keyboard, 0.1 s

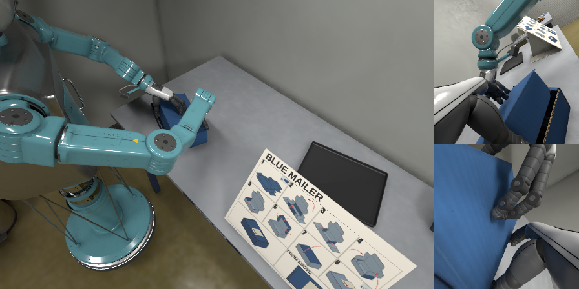R -55 776 754, 19 98 9, -39 0 92, 96, tips 15 -10 124, 20 102 125, 4 104 126. L -175 724 727, 22 97 -14, -96 24 13, 87, tips 18 6 124, 21 -96 126, 4 -96 125. Base. Camera 1622, 1 79 62, 100 -1 0

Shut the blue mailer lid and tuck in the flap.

L> a1 f3 s1 x15
